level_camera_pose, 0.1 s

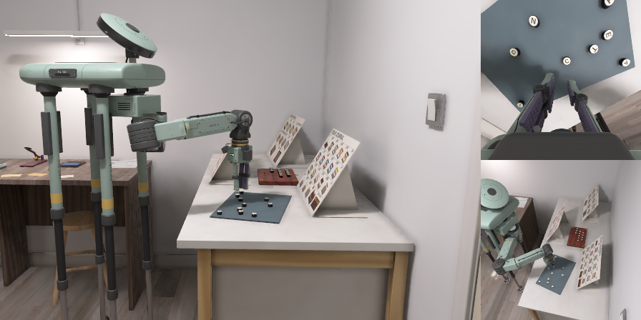R 2 382 1507, 0 100 1, -65 1 -76, 24. Base. Camera 462, 0 19 98, 100 -1 0
R500595627500600501435501424024 B500500500

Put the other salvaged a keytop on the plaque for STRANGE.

R493597612499600500415499448024
